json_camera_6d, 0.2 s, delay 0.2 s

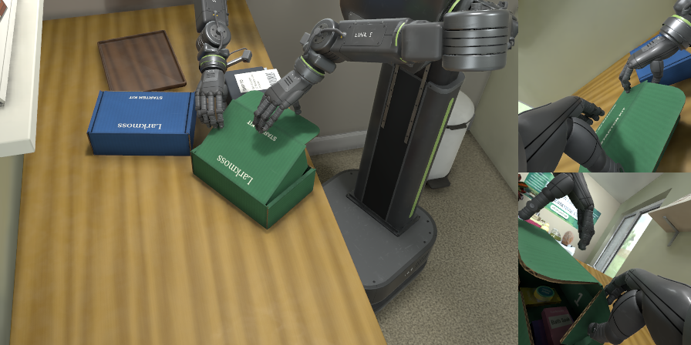R -86 -118 1240, 13 95 28, -13 29 -95, 37, tips 12 15 104, 17 65 106, 3 64 105, -11 64 102, -23 66 92. L 39 -120 1163, -6 66 75, 90 -30 33, 81, tips 12 10 103, 18 -89 104, 3 -90 105, -11 -90 102, -23 -87 86. Base. Camera 958, 1 -67 -74
{"right": {"position": [-0.086, -0.118, 1.240], "rotation": [0.983, -0.084, -0.163, -0.132, 0.294, -0.947], "gripper": 0.037, "thumb": [0.012, 0.015, 0.104], "index": [0.017, 0.065, 0.106], "middle": [0.003, 0.064, 0.105], "ring": [-0.011, 0.064, 0.102], "little": [-0.023, 0.066, 0.092]}, "left": {"position": [0.039, -0.120, 1.163], "rotation": [-0.437, -0.695, 0.571, 0.898, -0.296, 0.327], "gripper": 0.081, "thumb": [0.012, 0.010, 0.103], "index": [0.018, -0.089, 0.104], "middle": [0.003, -0.090, 0.105], "ring": [-0.011, -0.090, 0.102], "little": [-0.023, -0.087, 0.086]}, "base": [0.000, 0.000, 0.000]}

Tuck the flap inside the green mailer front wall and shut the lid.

{"right": {"position": [-0.088, -0.120, 1.238], "rotation": [0.982, -0.075, -0.173, -0.141, 0.318, -0.938], "gripper": 0.035, "thumb": [0.012, 0.014, 0.105], "index": [0.017, 0.060, 0.105], "middle": [0.003, 0.064, 0.106], "ring": [-0.011, 0.064, 0.102], "little": [-0.023, 0.066, 0.092]}, "left": {"position": [0.010, -0.115, 1.198], "rotation": [-0.456, -0.654, 0.603, 0.889, -0.360, 0.282], "gripper": 0.080, "thumb": [0.013, 0.009, 0.103], "index": [0.018, -0.089, 0.105], "middle": [0.003, -0.089, 0.105], "ring": [-0.011, -0.089, 0.103], "little": [-0.024, -0.087, 0.086]}, "base": [0.000, 0.000, 0.000]}
